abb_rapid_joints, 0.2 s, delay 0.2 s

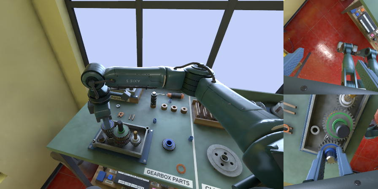R joints 85 16 -84 92 -95 94 -11, 446 -8 118, 1 0 -100, -100 5 -1, 24. L joints 138 82 -111 120 110 -110 40, 320 368 270, -1 0 -100, 0 -100 0, 110. Torso joints 375. Base. Head -20 38. Camera 111 -30 496, 74 -27 -61, -34 -94 0
T_ROB_R: MoveAbsJ [84.8,15.6,-84.4,92.1,-95.4,94.4,-11.1], vmax, fine, tool0;
T_ROB_R: g_MoveTo 24.4;
T_ROB_L: MoveAbsJ [138.4,82.4,-111.2,120.3,109.7,-110.1,40.2], vmax, fine, tool0;
T_ROB_L: g_MoveTo 110.0;
Set_torso [375.3];
Set_base [0.0,0.0,0.0];
Set_head [-20.1,37.7];

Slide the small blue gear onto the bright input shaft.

T_ROB_R: MoveAbsJ [84.6,15.7,-84.5,92.1,-95.6,94.3,-11.1], vmax, fine, tool0;
T_ROB_R: g_MoveTo 39.4;
Set_base [-0.1,0.1,0.0];
